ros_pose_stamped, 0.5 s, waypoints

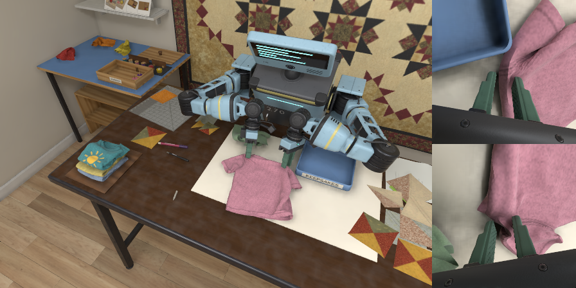R 428 -66 29, 32 6 -94, 88 35 32, 24. L 417 102 33, 29 -1 -96, 88 -38 28, 24. Base. Camera 1274 224 900, -65 -35 -68, -46 89 -1
right_pose: {position: {x: 0.4282, y: -0.0662, z: 0.0289}, orientation: {x: 0.555, y: 0.815, z: 0.119, w: 0.116}}
right_gripper: {position: 0.0242}
left_pose: {position: {x: 0.4174, y: 0.1024, z: 0.0333}, orientation: {x: 0.820, y: 0.552, z: 0.121, w: 0.088}}
left_gripper: {position: 0.0240}
base: {forward: 0.0000, left: 0.0000, turn_left: 0.000}

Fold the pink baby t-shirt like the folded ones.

right_pose: {position: {x: 0.4028, y: -0.0655, z: 0.0363}, orientation: {x: 0.594, y: 0.794, z: 0.100, w: 0.081}}
left_pose: {position: {x: 0.3910, y: 0.1030, z: 0.0404}, orientation: {x: 0.800, y: 0.589, z: 0.089, w: 0.068}}
